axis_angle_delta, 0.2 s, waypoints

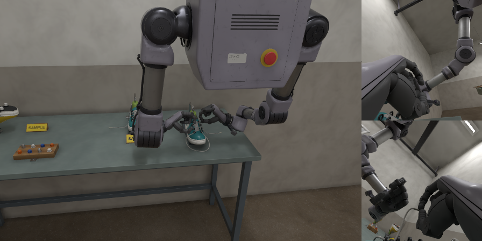R 408 0 950, 9 97 -25, -6 25 97, 0, tips 15 39 108, 21 51 110, 5 45 63, -12 43 56, -28 40 51. L 324 37 947, -19 -91 -37, -30 41 -86, 6, tips 15 -31 108, 22 -61 109, 5 -44 74, -11 -40 66, -27 -37 60. Base. Camera -737 297 1496, 89 -16 -43, -17 -99 3

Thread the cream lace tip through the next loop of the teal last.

right position: -0.1 0.0 -0.1; rotation: -0.85 0.52 -0.07 0.1; thumb: 0.1 0.5 -0.2; index: 0.0 -0.5 -0.3; middle: 0.0 0.0 0.0; ring: 0.0 0.0 0.0; little: 0.0 0.0 0.0
left position: 2.1 -0.7 -0.1; rotation: -0.15 -0.92 0.35 21.2; gripper: 0.7; thumb: 0.0 0.0 0.0; index: 0.0 0.0 0.0; middle: 0.0 0.0 -0.1; ring: 0.0 0.0 -0.1; little: 0.0 0.0 -0.1
base: 0.0 0.0 0.0
